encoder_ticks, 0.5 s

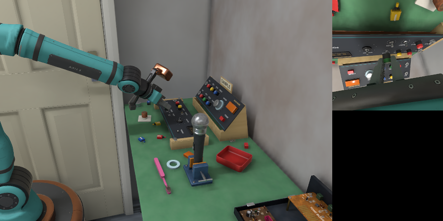R joints -21 -6 122 35 21 -45, 658 277 103, 58 45 -68, -61 79 0, 16. Camera 730 -729 571, -7 90 -44, 100 7 -1
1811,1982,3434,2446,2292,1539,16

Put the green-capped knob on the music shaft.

1729,2024,3421,2370,2236,1651,0
